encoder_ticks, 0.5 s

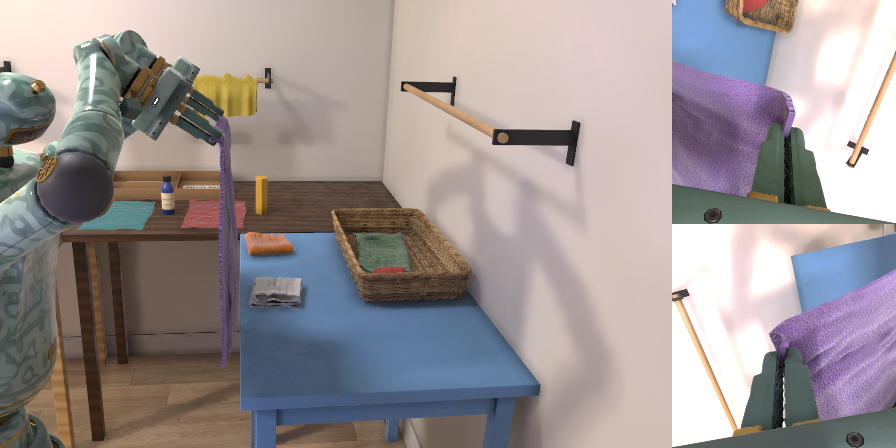R joints 135 31 -66 111 127 -137 35, 494 -120 491, 83 1 -56, -56 0 -83, 4. L joints 136 30 -66 111 126 -137 35, 494 116 489, 83 0 -55, 55 -1 83, 3. Torso joints 235. Base. Camera 534 -1218 715, 15 93 -33, 99 -15 4
3588,2400,1302,3308,3489,495,2444,4,3590,2392,1293,3312,3482,494,2451,3,235,0,0,2048

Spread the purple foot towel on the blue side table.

3475,2446,1258,3460,3405,547,2511,0,3484,2436,1244,3461,3405,547,2518,0,235,0,0,2048
